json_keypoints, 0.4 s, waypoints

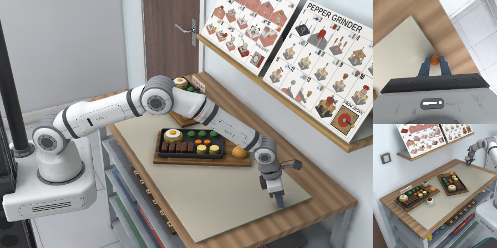R 768 -286 885, 30 -8 -95, -28 -96 -1, 25. Base. Camera 181 -1333 1968, 20 81 -55, 97 -24 0
{"arm": {"points": [731.7, -275.9, 999.2, 774.2, -264.2, 885.4, 761.6, -307.1, 885.1]}, "base": [0.0, 0.0, 0.000]}

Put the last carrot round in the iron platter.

{"arm": {"points": [676.6, -141.8, 1055.0, 718.5, -131.9, 941.2, 707.1, -171.1, 940.9]}, "base": [0.0, 0.0, 0.001]}
